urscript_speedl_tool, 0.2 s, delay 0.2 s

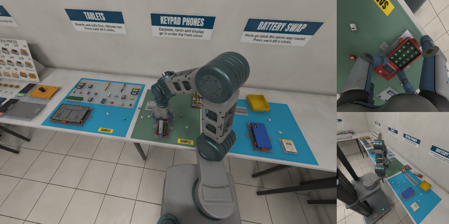R -29 643 404, 0 100 0, -99 0 14, 39, tips 0 -27 157, 98 0 155, 0 31 157, -98 0 156. Base. Camera 694, 0 81 59, 100 0 0

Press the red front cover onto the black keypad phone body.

speedl(in_tool([0.000, -0.002, 0.024, -0.02, -0.01, 0.00]), a=5)
rq_move(217)
set_thumb([0.000, 0.000, 0.000])
set_index([0.000, 0.000, 0.000])
set_middle([0.000, 0.000, 0.000])
set_ring([0.000, 0.000, 0.000])
set_base([0.000, 0.000, 0.00])
